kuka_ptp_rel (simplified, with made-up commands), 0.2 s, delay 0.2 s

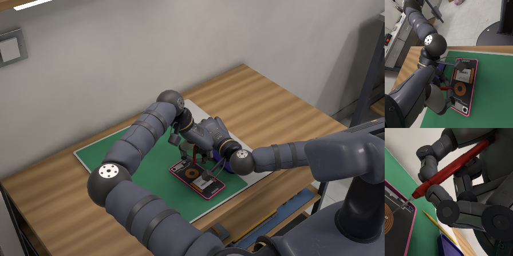R joints 68 18 -91 89 -20 -64 82, 689 13 835, 77 -5 -64, 62 31 72, 0, tips 35 65 102, 21 42 64, 5 40 64, -10 38 59, -22 38 55. L joints 91 29 -92 77 114 -74 -69, 565 85 848, 14 15 -98, 37 91 19, 0, tips 18 -36 107, 19 -57 108, 6 -45 63, -11 -43 56, -22 -42 51. Torso joints 560. Base. Camera -283 470 1796, 69 -31 -66, -39 -92 2

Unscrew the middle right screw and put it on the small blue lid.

L: PTP_REL {A1 0.18, A2 0.76, A3 -0.30, A4 1.51, A5 -1.11, A6 1.74, A7 3.29}
